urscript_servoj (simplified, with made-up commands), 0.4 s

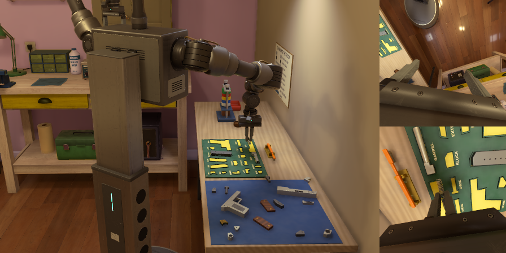R joints 69 30 -96 74 -69 -12 100, 543 -270 66, -1 0 -100, -55 84 0, 10. L joints -4 139 22 117 -74 49 135, 366 429 578, 0 0 -100, 0 100 0, 110. Torso joints 868. Base. Camera -1204 -1049 863, 78 51 -36, 54 -84 0
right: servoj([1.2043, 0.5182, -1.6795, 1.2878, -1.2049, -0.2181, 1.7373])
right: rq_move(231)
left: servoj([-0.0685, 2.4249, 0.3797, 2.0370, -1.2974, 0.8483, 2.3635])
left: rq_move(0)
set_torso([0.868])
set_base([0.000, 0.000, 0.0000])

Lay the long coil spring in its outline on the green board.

right: servoj([1.2012, 0.2100, -1.7138, 0.8194, -1.1679, -0.1134, 1.5968])
right: rq_move(239)
left: servoj([-0.0675, 2.4252, 0.3807, 2.0379, -1.2974, 0.8497, 2.3646])
set_base([0.000, 0.000, -0.0002])
